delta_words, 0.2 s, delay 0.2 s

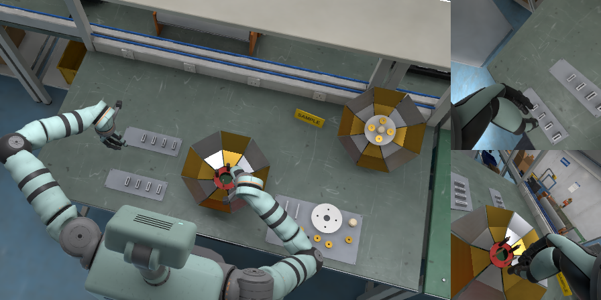R 15 1535 572, 1 100 -1, -28 1 96, 6, tips 13 29 104, 17 48 105, 3 47 105. L -383 1502 698, 57 80 -17, 81 -59 -7, 16, tips 13 -25 105, 20 -54 105, 6 -54 106. Base. Camera 1718, -1 91 41, 100 1 0

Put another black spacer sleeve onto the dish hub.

R left 50 down 17 away 36 ccw 4 tipleft 1 close 6t500508498i500495499m500497498 L right 0 open 1t500500500i500501500m500500500 B500500500
